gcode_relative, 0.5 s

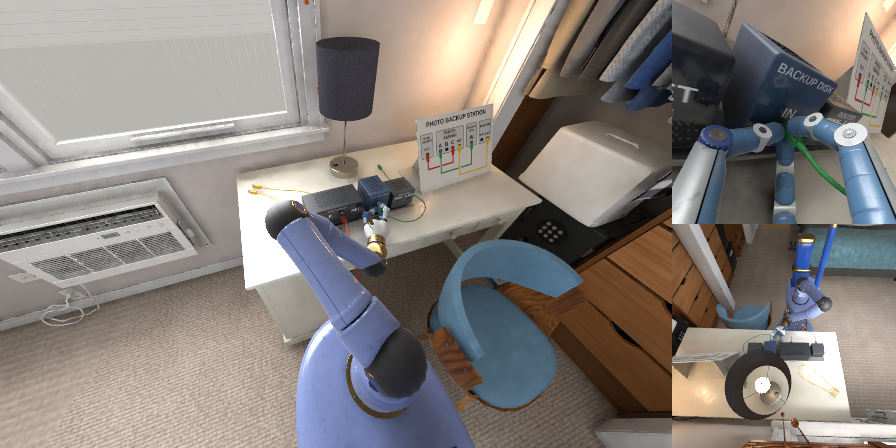R 535 -227 49, 87 -49 -3, -49 -87 -1, 6, tips 0 -9 141, 13 5 143, -9 7 142. Base. Camera 14 126 655, 63 -22 -75, -33 -95 0

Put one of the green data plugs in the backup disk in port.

G91 G1 X-27.0 Y-1.4 Z-0.1 A15.4 B0.9 C-0.4 S9.0
M100 (index) 0.3 -1.0 0.1
M100 (middle) -1.7 0.0 0.9
